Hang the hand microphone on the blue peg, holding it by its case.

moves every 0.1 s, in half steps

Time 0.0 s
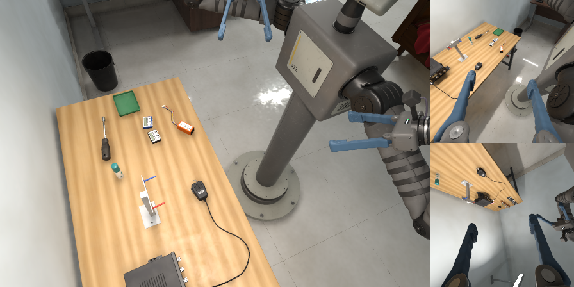C559 R527621413502560420600497500124e486642507 L590640349436565541562511578124e660672298

hold
R498504496
R494512491500498500500
R487530480502496501500
R480548468504494500500
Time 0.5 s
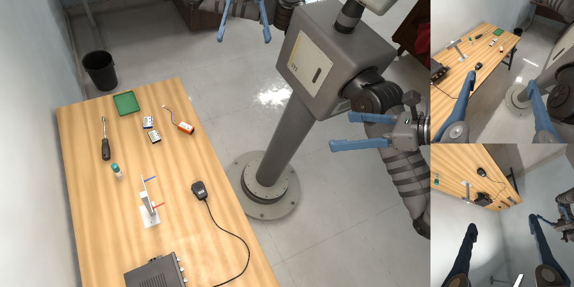C559 R526623411502560420600497501124e486644507 L590640349436565541562511578124e660672298

R471568453506490502500
R464588441508488503500
R458600433507486504500
R456608427507486504500
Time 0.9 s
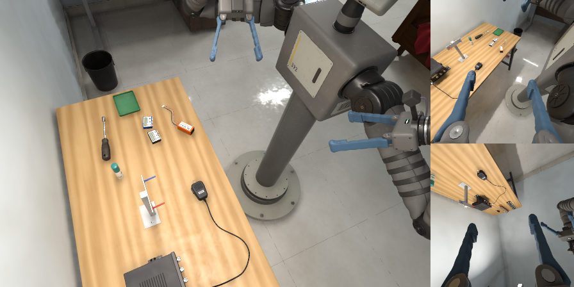C559 R521635403507563423600498507124e486652505 L590640349436565541562511578124e660672298

R455610426508486503500
R455612426508486503500e506566468
R456612427508486503500
R457612425507486504495
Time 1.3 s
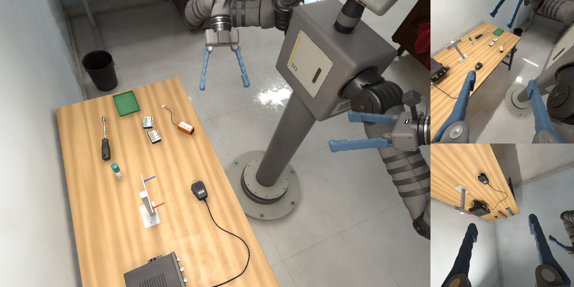C559 R514653391512567427599499515124e487662501 L590640349436565541562511578124e660672298

R457612425507486504500
R459614426508486505486
R459614426510486504500
R460614425508486503491
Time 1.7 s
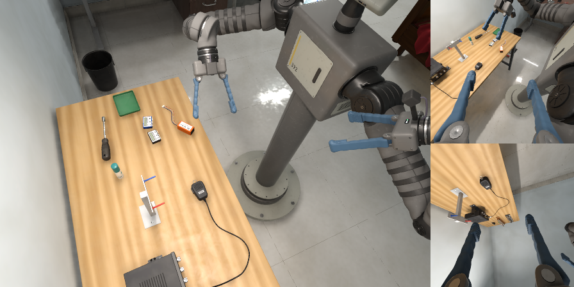C559 R507671379517570431597500524110e488669494 L590640349436565541562511578124e660672298

R462614426508486503500
R464616427507486504492
R465616428507486504500e514536438
R468616427507486504492e515534431
